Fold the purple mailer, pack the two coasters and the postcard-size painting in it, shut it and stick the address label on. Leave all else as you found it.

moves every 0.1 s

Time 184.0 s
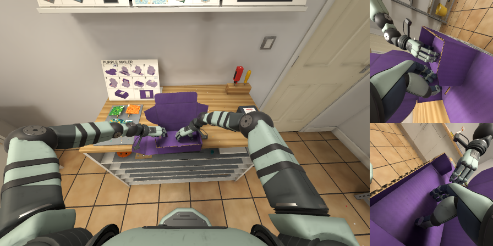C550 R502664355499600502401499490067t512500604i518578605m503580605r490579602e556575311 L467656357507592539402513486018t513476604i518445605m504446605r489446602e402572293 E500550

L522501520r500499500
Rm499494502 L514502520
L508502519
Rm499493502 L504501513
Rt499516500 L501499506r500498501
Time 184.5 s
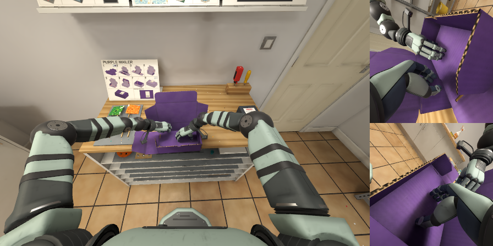C550 R502664355499600502401499490066t512501604i518578605m503580605r490579602e556575311 L472656365507592539402513487018t513476604i518445605m504446605r490447601e410574299 E500550

L497485496497499499500
L493467487493499497500r499496501
L494472487494500498500r499498501
Rt499516501m499492501 L497489494497500499500
Rt499515501m500492501 Lr500501500
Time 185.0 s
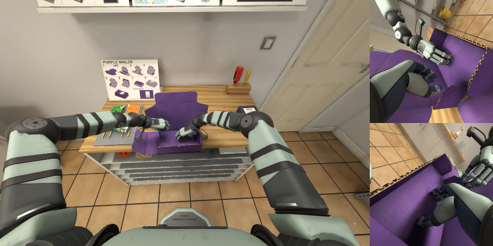C550 R502664355499600502401499490066t512501604i518578605m503579605r490579602e556575311 L470646360509594533402515485018t513476604i518445605m504446605r489443603e406566295 E500550

hold
hold
hold
L500501501
Rt499515500 L499501501
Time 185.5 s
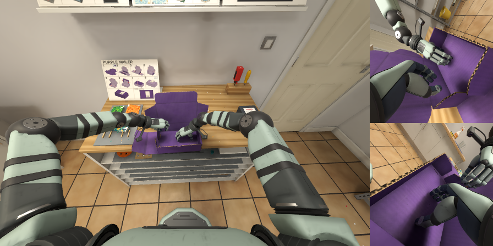C550 R502664355499600502401499490066t512500605i518578605m503579605r490579602e556574310 L470646360509594533402515485018t513476604i518445605m504446605r489445603e406566295 E500550

hold
Rt499514500
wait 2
L491489487496500499500e487494489
L481479473492500497500e474488477
L473483465490499496500e471489472
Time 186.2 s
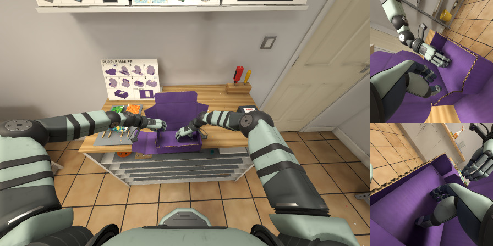C550 R502664355499600502401499490066t513500604i518578605m503579605r490579602e556574310 L466642354511595528403516484018t513476604i518445605m504446605r489445603e400564290 E500550

L469496464490499496500e472497471
L470508467490500496500e477505475
Rt499514501m501492501 L474518471490500496500e483510481
L485533483490500497500e496517498
L496542496491501497500
